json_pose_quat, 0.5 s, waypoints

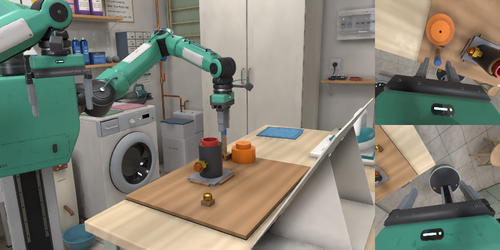R 420 61 292, 0 0 -100, 0 -100 0, 110. L 326 618 135, 0 0 -100, 51 -86 0, 44. Camera 1206 -100 413, -82 52 -23, 55 84 -5
{"right": {"position": [0.420, 0.061, 0.292], "rotation": [0.001, 1.000, 0.000, -0.001], "gripper": 0.110}, "left": {"position": [0.326, 0.618, 0.135], "rotation": [0.000, 0.964, 0.266, 0.000], "gripper": 0.044}}

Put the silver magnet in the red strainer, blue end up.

{"right": {"rotation": [0.000, 1.000, 0.000, -0.001]}, "left": {"position": [0.326, 0.617, 0.128], "rotation": [-0.001, 0.964, 0.265, 0.002]}}
